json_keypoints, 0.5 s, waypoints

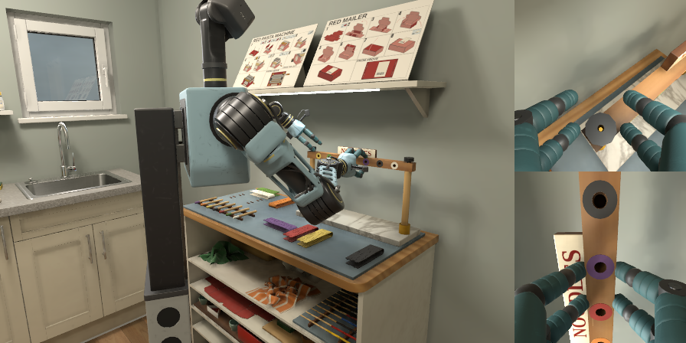R 600 184 1146, 87 50 1, 1 0 -100, 21, tips 19 -18 131, 19 19 131, -19 19 131, -19 -18 130. L 517 401 1187, 72 -17 -67, -23 -97 0, 42, tips 19 29 131, 19 -29 131, -19 -28 130, -19 29 131. Base. Camera -85 -911 1368, 25 95 -20, 96 -26 -2
{"right": {"points": [496.2, 124.0, 1144.8, 599.8, 184.2, 1166.4, 600.3, 184.3, 1125.8], "thumb": [18.8, -18.0, 130.9], "index": [18.6, 18.8, 130.6], "middle": [-18.6, 18.8, 130.6], "ring": [-18.6, -18.1, 130.3]}, "left": {"points": [429.6, 421.8, 1267.0, 509.5, 371.0, 1187.0, 523.7, 431.5, 1186.9], "thumb": [18.6, 29.4, 131.4], "index": [18.6, -28.9, 131.1], "middle": [-18.6, -28.3, 130.3], "ring": [-18.6, 28.7, 130.5]}, "base": [0.0, 0.0, 0.000]}

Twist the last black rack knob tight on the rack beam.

{"right": {"points": [497.1, 123.9, 1141.2, 600.8, 184.2, 1155.0, 601.0, 184.2, 1129.0], "thumb": [18.8, 13.9, 113.8], "index": [19.6, -26.1, 98.7], "middle": [-17.6, -25.3, 100.6], "ring": [-17.6, 28.0, 92.3]}, "left": {"points": [431.7, 377.3, 1267.5, 528.3, 376.1, 1189.9, 509.0, 435.2, 1189.9], "thumb": [18.6, 29.4, 131.3], "index": [18.6, -28.8, 131.0], "middle": [-18.6, -28.9, 130.9], "ring": [-18.6, 29.0, 130.7]}, "base": [-0.1, 0.0, 0.000]}
